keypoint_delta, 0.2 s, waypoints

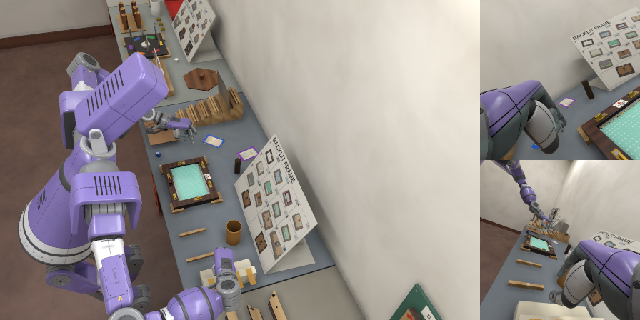R -22 1278 728, -18 89 42, 7 -42 91, 15, tips 15 25 124, 15 68 126, 7 43 74, -10 40 66. L -145 1302 1307, 45 89 -13, -89 43 -13, 0, tips 21 -44 80, 17 -47 124, 6 -43 74, -10 -41 66. Base. Camera 1388, 3 73 68, 100 -4 0

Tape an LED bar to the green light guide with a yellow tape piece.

R500506460505501503496494509t500500501i500500500m500500499r500500499 L500500500t500500500i499499500m500500500r500500500 B500500500
